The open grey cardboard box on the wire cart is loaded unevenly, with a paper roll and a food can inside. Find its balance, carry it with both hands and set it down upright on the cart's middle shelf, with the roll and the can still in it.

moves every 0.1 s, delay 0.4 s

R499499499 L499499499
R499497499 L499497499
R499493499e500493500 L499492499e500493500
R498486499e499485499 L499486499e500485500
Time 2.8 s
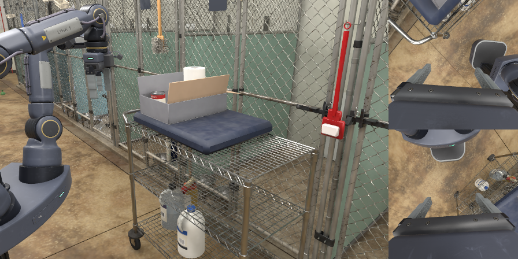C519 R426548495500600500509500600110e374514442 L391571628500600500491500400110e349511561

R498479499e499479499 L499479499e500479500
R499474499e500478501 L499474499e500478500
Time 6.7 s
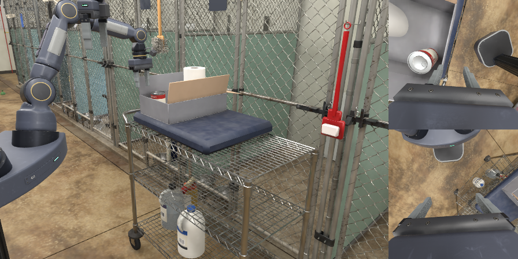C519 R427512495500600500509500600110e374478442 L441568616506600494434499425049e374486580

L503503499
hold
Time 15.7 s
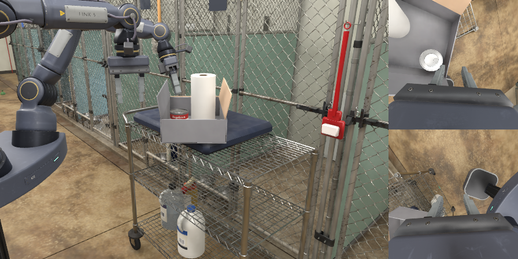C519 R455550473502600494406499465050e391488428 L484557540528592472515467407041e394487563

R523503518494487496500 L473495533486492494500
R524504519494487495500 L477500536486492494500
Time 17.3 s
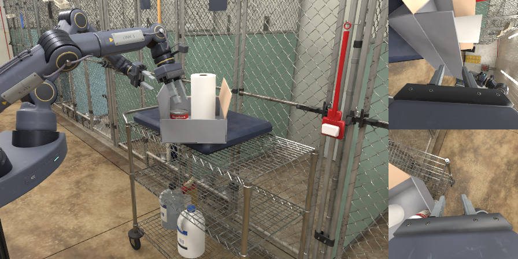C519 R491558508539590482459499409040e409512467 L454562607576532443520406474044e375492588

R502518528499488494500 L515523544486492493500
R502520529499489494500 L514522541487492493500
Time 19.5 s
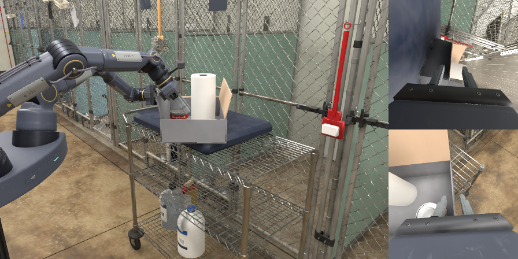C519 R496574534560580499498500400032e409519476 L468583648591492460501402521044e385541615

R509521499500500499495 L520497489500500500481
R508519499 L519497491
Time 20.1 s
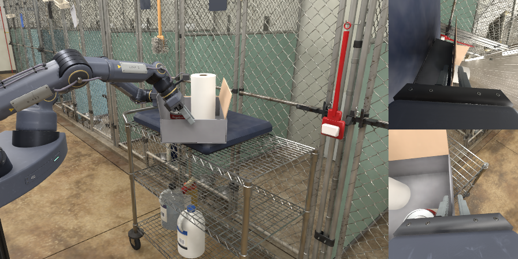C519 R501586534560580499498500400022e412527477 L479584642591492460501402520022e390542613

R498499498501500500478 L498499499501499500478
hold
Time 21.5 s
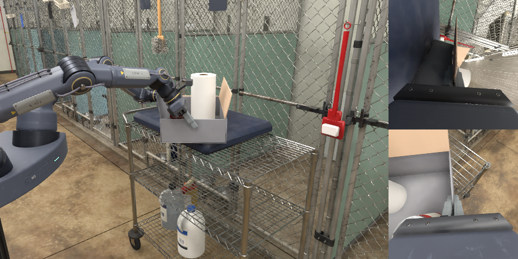C519 R503589534560580499498500400004e412531479 L484582641592493460501402520003e392540612

hold
R491496492e503488487 L490498492
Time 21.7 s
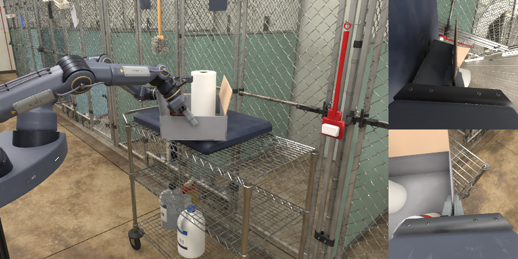C519 R503587534559580499498500400004e412530479 L484580641592493461501402521003e392539611

R483496484501499499500e503473476 L481498483
R477495477e498465472 L475497476501499499500
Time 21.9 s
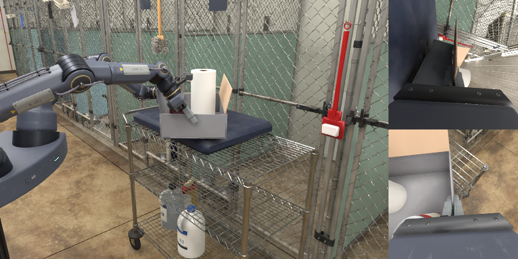C519 R503585534560580499498500400004e412529479 L483579641592492461501402521003e392538611

R474497474501499500500 L472498474
R472497473 L470499473
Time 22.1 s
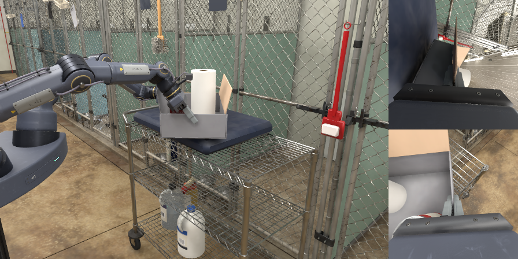C519 R503585534560580499498499400004e412530479 L484579641592492461501402521003e392538611

R469498470 L466499470e489474493
R468497468501499500500 L464498467501499500500
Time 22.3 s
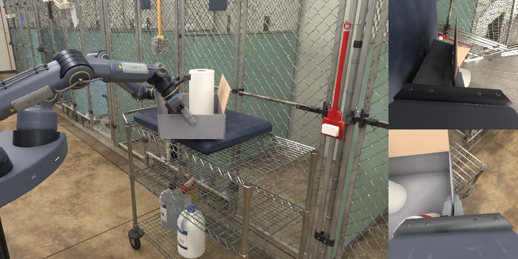C519 R501585532560580499498499400004e412524474 L481579639592492461501402521003e390533611

R466498465 L462499464
R465497464501499500500 L461499463
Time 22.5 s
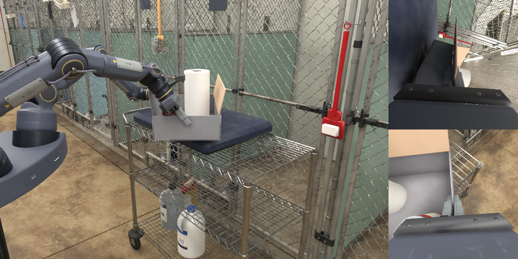C519 R495584526561580499499500400004e411516468 L475578633592491462500402521003e387528610

R463497463 L460499463501499500500
R463497463500499500500 L460499463
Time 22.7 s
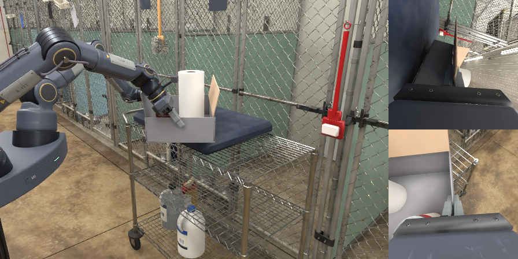C519 R490584522560580499499500400004e408509462 L470579629592492462500402521003e384522609

R463498463 L460500463
R462498462501499500500 L458500461501499500500
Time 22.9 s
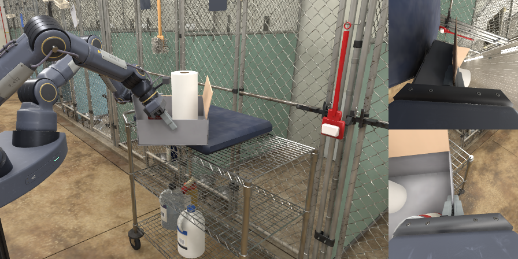C519 R482584513560580500500500400004e405502456 L460578620592492463500402521003e382517607

R464498463501499500500 L459499462
R465498464501499501500 L460499464501499501500
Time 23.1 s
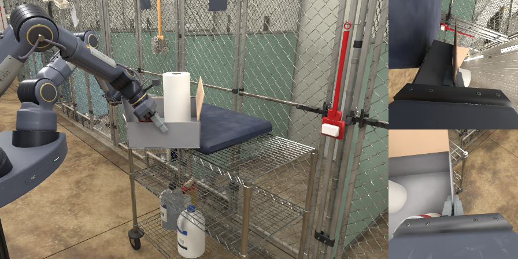C519 R476584507561580500501500400004e400496451 L454578614593492463499402521003e378512606

R465498465500499501500 L461499464
R467498466501499500500 L463499466501499500500
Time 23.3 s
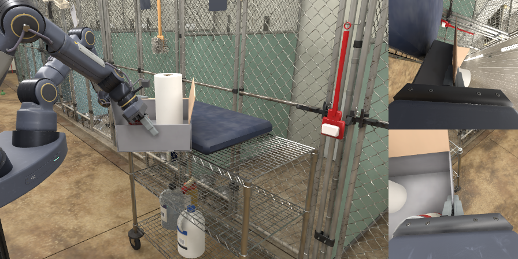C519 R467584498561580501502500400004e395490446 L444578604593492464499402521003e376509605

R468498468 L464500467
R471498470501499500500 L467500469
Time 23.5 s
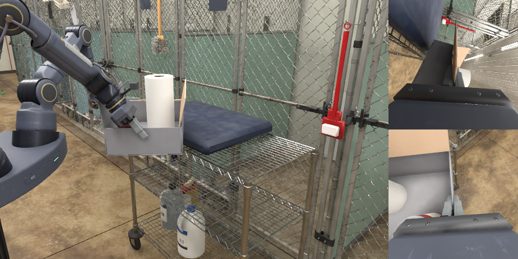C519 R459584490561580501502500400004e389486441 L436578597593491464499402521003e373507604

R473498473 L469499472500499500500
R476498476501499500500 L472499475
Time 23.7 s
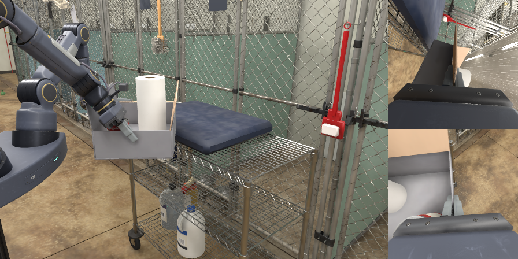C519 R452584483560580502503500400004e384483436 L428578589593492465500402521003e371505603

R479498479 L475499478
R484498483501499500500 L480500482501499500500
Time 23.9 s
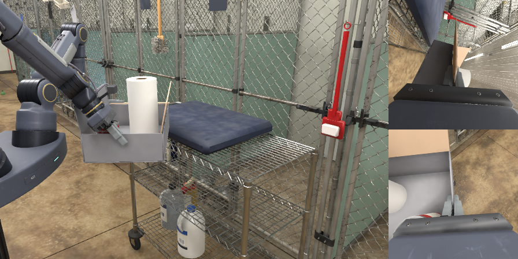C519 R445584477560580502504500400004e378481431 L420578582594492466499402521003e369505604

R487498487501499500500 L483499486
R492498493 L489499492
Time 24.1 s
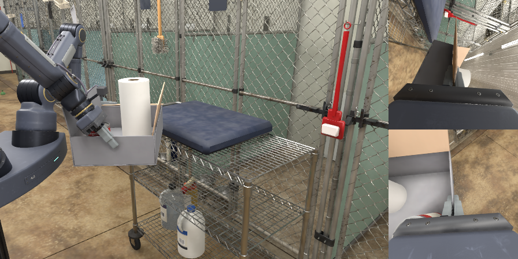C519 R441584472560580502504500400004e373479427 L416578578594492466499402521003e367506605

hold
hold
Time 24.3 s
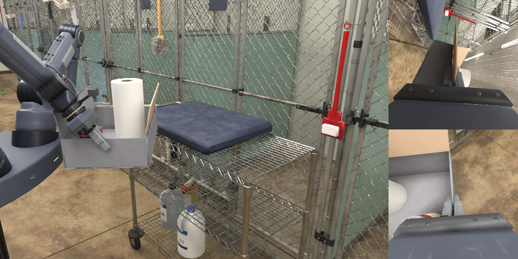C519 R436584468560580503505500400004e369478424 L410578573594492467499402521003e365507606

hold
hold
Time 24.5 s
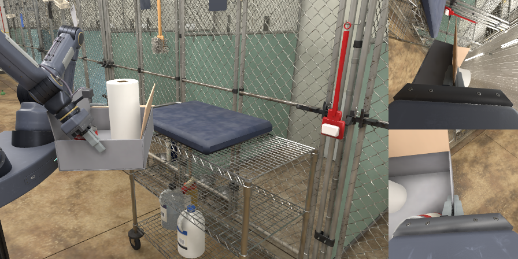C519 R432584464560580503505500400004e366477422 L406578569594492467499402521003e363508608

R499499499 L499501499
R499502499e499505498 L499504499e501505500
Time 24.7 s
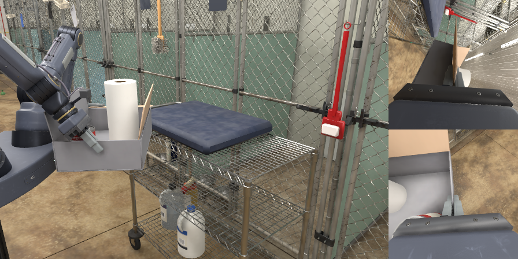C519 R432584463560580503506500400004e366477422 L405578569594492468499402521003e363509608

R499506499e498509497 L499508499e501509499
R498510499e497513497 L498511499e500511498
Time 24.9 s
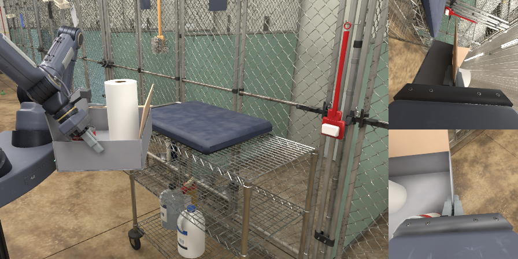C519 R432584464560580503506500400004e366477422 L405578569594492468499402521003e363509608

R498513499e497516498 L498514499e500514499
R498517499e498518499 L498517499e500517499
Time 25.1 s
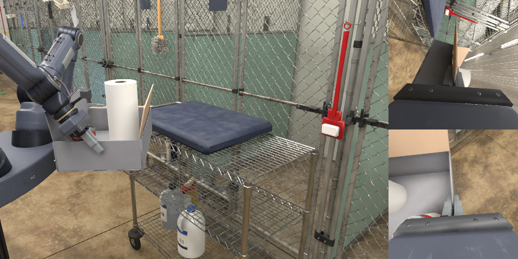C519 R432585463560580503506500400004e366477422 L405579569594492468499402521003e363509608

R499520499e500520500 L499521499e500521501
R499522499e502521501 L499523499e500525503
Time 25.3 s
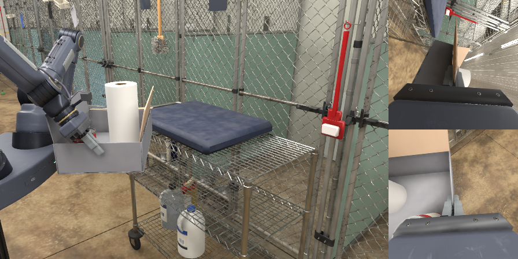C519 R432587463560580503506500400004e366479422 L405581569594492468499402521003e363511608

R498521499e501521500 L499522500e500524502
R498520500e500520499 L499521500e500521500
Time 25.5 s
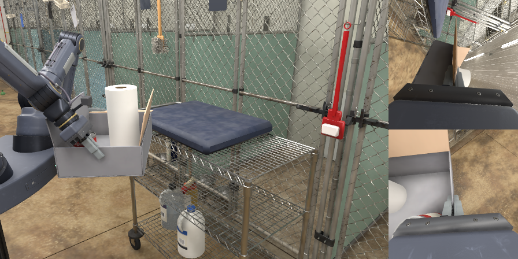C519 R432589463560580503506500400004e366482421 L405584569594492468499402521003e363514608

R498518499e498521498 L498520499e500520499
R499518499e497521498 L498519499e500520499
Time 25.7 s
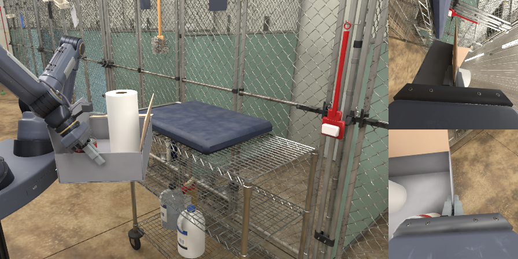C519 R432595463560580503506500400004e367487422 L405590569594492468499402521003e363519609

R499517499e497520499 L498518499e500518499
R499517499e497520499 L499518499e500518498
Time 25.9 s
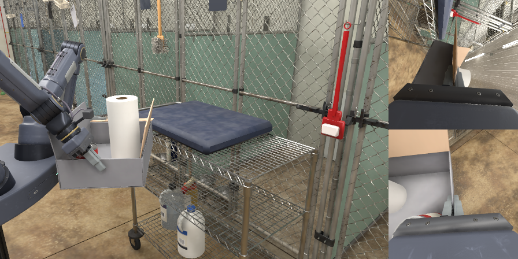C519 R432600463560580503506500400004e368491422 L405594569594492468499402521003e363524610

R498518499e497520499 L499519500e500519499
R498520499e499521499 L499521500e500521500
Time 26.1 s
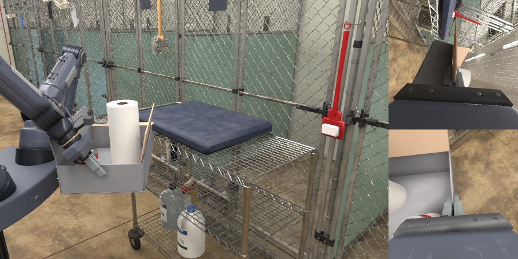C519 R432604463560580503506500400004e368495422 L405598569594492468499402521003e363529610

R498519499e499521499 L499520500e500521500
R499515499e496519497 L498516499e499516498
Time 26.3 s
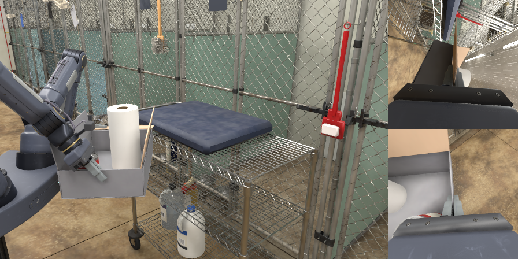C519 R432609463560580503506500400004e368500422 L405603569594492468499402521003e364533610

R499515499e496519498 L498516499e499516498
R499517499e497520498 L498518499e500519499
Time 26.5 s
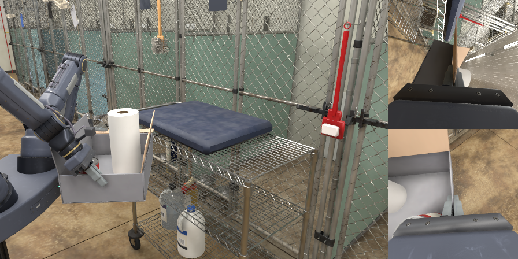C519 R432613463560580503506500400004e368504422 L405608569594492468499402521003e364537610

R498518500e497520499 L499519500e500519499
R498520499e499521499 L499521500e500521500
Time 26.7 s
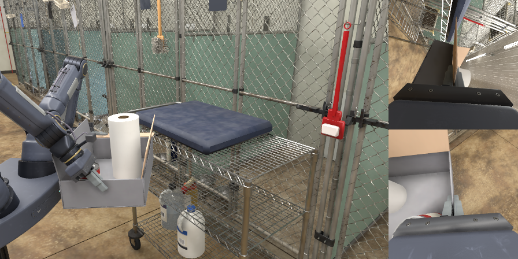C519 R432618463560580503506500400004e368508422 L405612569594492468499402521003e364542610

R498520499e499521499 L499521499e500521500
R499519499e498521499 L499520499e500521500
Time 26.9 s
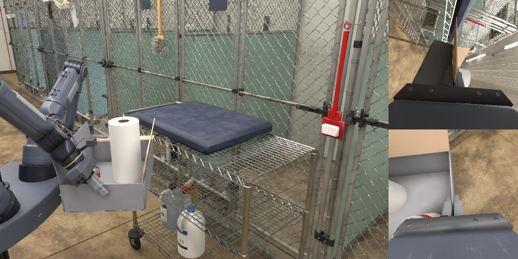C519 R432620463560580503506500400004e368512422 L405615569594492468499402521003e363546610

R499518499e497520499 L499519499e500519499
R499516500e496520498 L499517500e500517498
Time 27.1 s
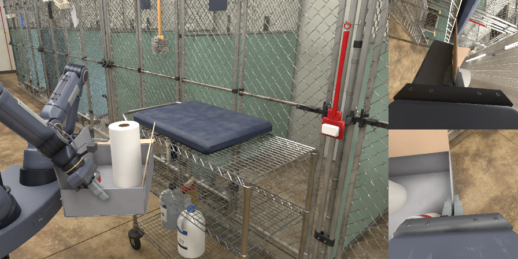C519 R432626463560580503506500400004e368516422 L405620569594492468499402521003e363550610

R499518499e497520498 L498519500e500520499
R499518499e498520498 L498520499e500520500
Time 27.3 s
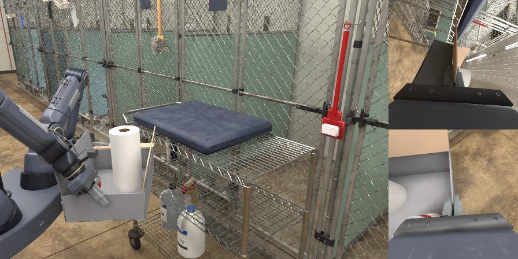C519 R432629463560580503506500400004e368521422 L405624569594492468499402521003e363555610

R498518499e498520498 L499520499e500520500
R498518499e497520498 L499519500e500519499
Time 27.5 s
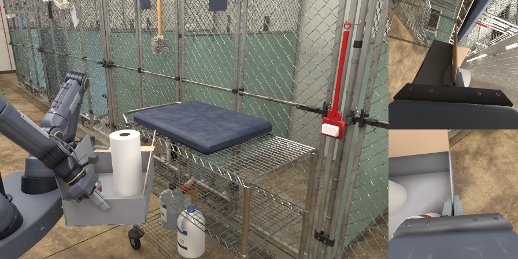C519 R432635463560580503506500400004e368525422 L405629569594492468499402521003e363559610

R498518500e497520499 L499518500e500518498
R499517499e496520498 L499518499e499518498
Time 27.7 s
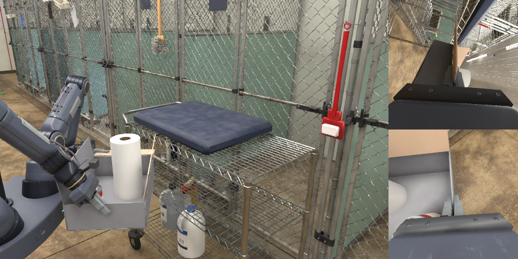C519 R432639463560580503506500400004e368529422 L405633569594492468499402521003e364563610

R499517499e497520498 L499519499e499519499
R499517499e497520498 L498518499e500519499
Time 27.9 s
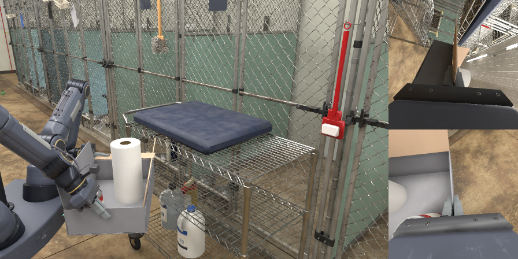C519 R432643463560580503506500400004e368534422 L405637569594492468499402521003e364568610

R499518500e498520499 L498519500e500519499
R499518499e498520499 L499519500e500519499
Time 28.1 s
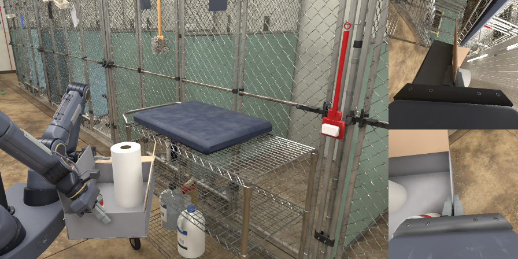C519 R432648463560580503506500400004e368538422 L405642569594492468499402521003e364572610

R499518499e498520499 L499519500e500520500
R499518499e497520498 L499519499e500519499
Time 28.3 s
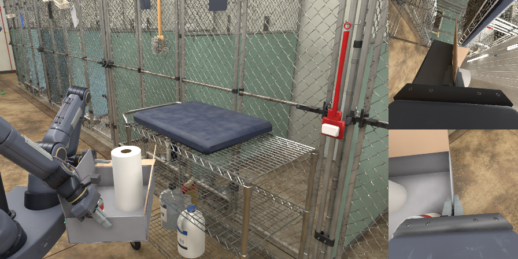C519 R432652463560580503506500400004e368542422 L405646569594492468499402521003e363576610

R499517499e497520498 L499518499e500518499
R498518499e497520498 L499519499e500519499
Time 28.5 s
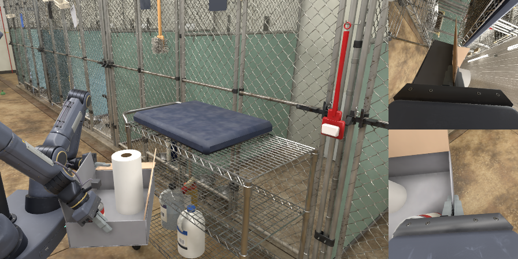C519 R432655463560580503506500400004e368546422 L405649569594492468499402521003e363580610

R498517500e498520499 L499519500e500519499
R499518500e497520499 L499519500e500520499
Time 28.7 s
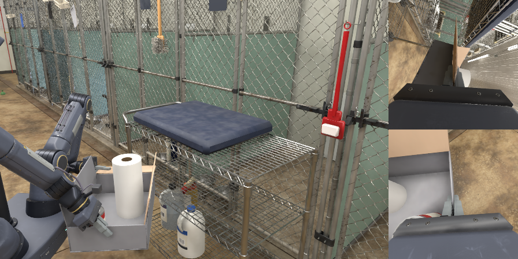C519 R432660463560580503506500400004e368551422 L405654569594492468499402521003e364584610

R499518500e497521499 L499519500e500519499
R499516499e496520497 L499517499e499517498
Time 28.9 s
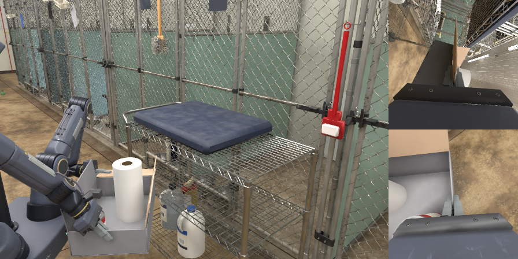C519 R432664463560580503506500400004e368555422 L405658569594492468499402521003e364589610

R499514499e494519496 L499515499e499515497
R499511499e492517496 L499512499e499511495
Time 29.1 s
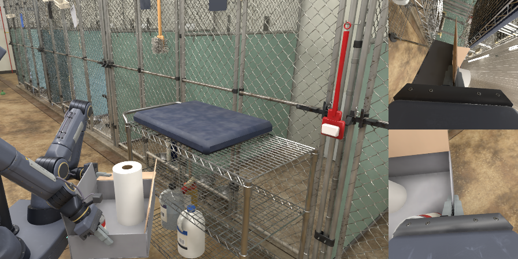C519 R432667463560580503506500400004e368559422 L405661569594492468499402521003e364593610

R499507500e493512497 L499508500e500507496
R499503500e498507499 L499504500e500505498
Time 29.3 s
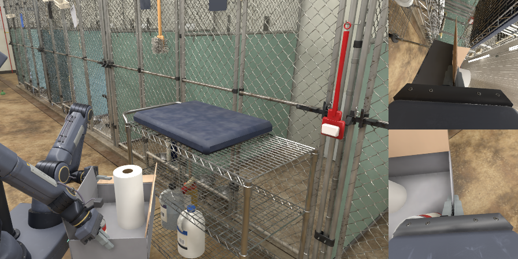C519 R432673463560580503506500400004e368563422 L405667569594492468499402521003e364597609

Re500502500 Le500503500
hold
